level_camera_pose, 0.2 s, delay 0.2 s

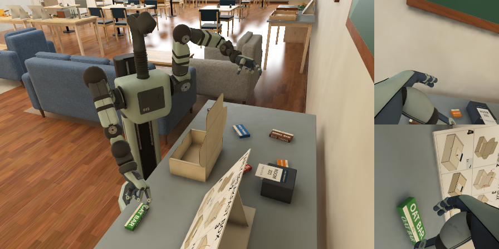R -204 705 632, -21 84 -50, 92 -1 -40, 62, tips 13 2 105, 20 77 105, 5 77 105, -8 34 56. L 273 429 1154, -7 44 -89, -100 0 7, 81, tips 13 11 103, 20 -89 104, 5 -89 105, -9 -34 56. Base. Camera 761, -2 52 85, 100 4 0
R449676408479584450592499460062t500500500i500500500m500500500r500500500 L568607539493544411400500507081t500500500i500500500m500500500r500500500 B500500500

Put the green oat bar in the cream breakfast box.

R449678407479584450592499460062
